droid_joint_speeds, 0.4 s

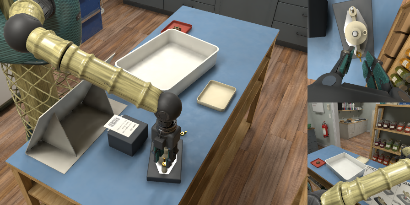R joints 135 59 17 70 -57 -70 -77, 735 -768 103, 0 1 -100, 92 -38 -1, 34. Torso joints 580. Base. Camera 798 -1484 989, -11 74 -67, 99 14 0

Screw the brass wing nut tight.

[-0.09, 0.09, 0.18, 0.01, -0.14, -0.04, -1.47, 0.70, 0.001, 0.000, 0.000, 0.000]
